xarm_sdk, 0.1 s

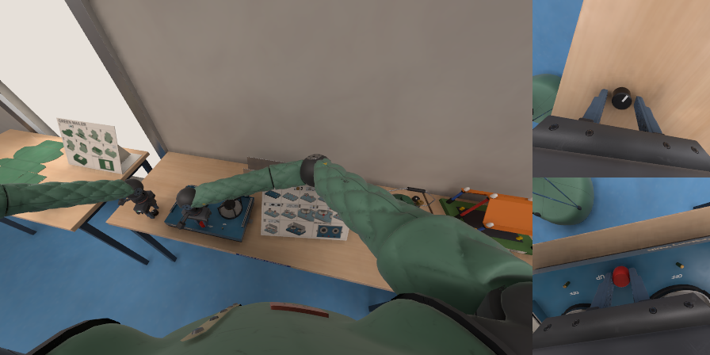R 556 277 69, 0 0 -100, 25 97 0, 28. L 665 565 18, 1 0 -100, 100 -2 1, 47. Base. Head -4 49. Camera 140 1 861, 65 -5 -75, -7 -100 0
right.set_servo_cartesian([555.8, 277.1, 68.8, -179.9, -0.1, 165.7])
right.set_gripper_position(217)
left.set_servo_cartesian([665.4, 565.0, 18.2, 179.6, 0.2, 88.9])
left.set_gripper_position(367)
base.move(0.0, 0.0, 0.0)
head.move(-3.9, 48.6)

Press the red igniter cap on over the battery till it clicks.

right.set_servo_cartesian([555.5, 276.1, 55.8, -179.8, -0.1, 165.7])
right.set_gripper_position(11)
left.set_servo_cartesian([665.7, 565.3, 18.0, 179.7, 0.3, 88.9])
